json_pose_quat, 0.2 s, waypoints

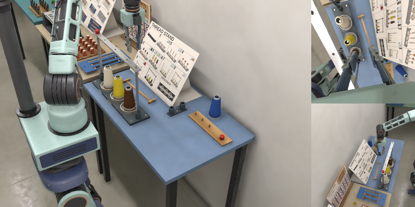R 468 364 295, 0 0 -100, 100 6 0, 38. Base. Camera -187 -1024 1151, 38 69 -62, 87 -49 0
{"arm": {"position": [0.468, 0.364, 0.295], "rotation": [0.001, -0.686, -0.728, -0.002], "gripper": 0.038}, "base": [0.000, 0.000, 0.000]}

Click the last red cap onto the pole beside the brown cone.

{"arm": {"position": [0.487, 0.318, 0.274], "rotation": [-0.001, -0.686, -0.727, 0.000]}}
